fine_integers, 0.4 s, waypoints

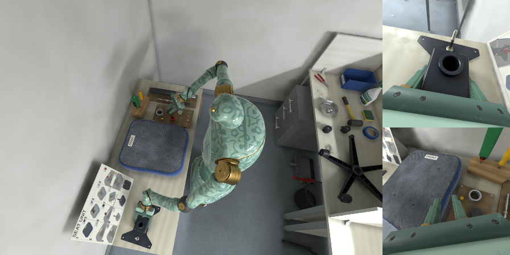R 394 -299 196, 63 31 -71, 44 -90 0, 28. L 516 456 6, 18 74 -65, 97 -24 0, 80. Base. Camera 256 533 1517, -2 -47 -88, -100 -4 4
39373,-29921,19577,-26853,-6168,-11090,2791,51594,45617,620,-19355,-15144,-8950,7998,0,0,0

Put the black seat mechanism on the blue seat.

39337,-29928,19586,-26852,-6169,-11093,2791,51601,45311,4364,-19438,-15068,-8983,6988,4,-5,2
